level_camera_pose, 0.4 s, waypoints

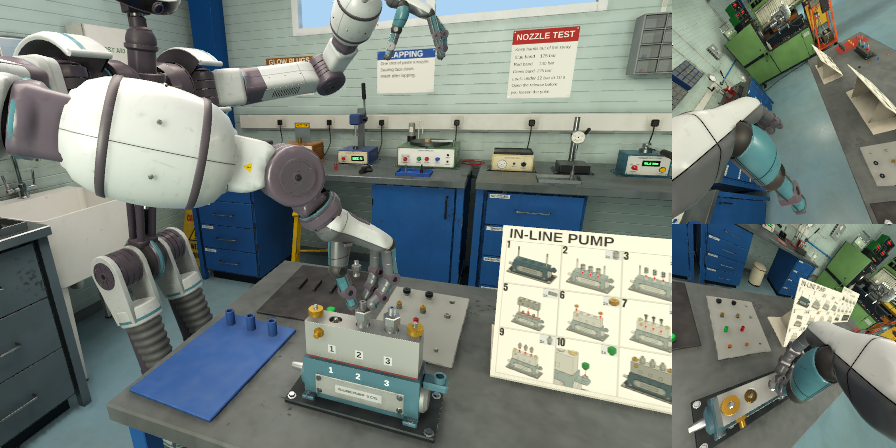R 34 328 596, 0 100 -2, 94 0 34, 9, tips 21 43 153, 33 73 155, 9 72 154. L 218 -92 1191, -1 100 0, -99 -1 10, 119, tips 21 14 152, 30 -130 154, 6 -130 154. Base. Camera 540, -1 32 95, 100 3 0
R508582399500600498594500534009t500500500i500500500m500500500 L555477548499600500401499510119t500500500i500500500m500500500 B500500500

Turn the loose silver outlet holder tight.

R509582399500600499570500572009t500501500
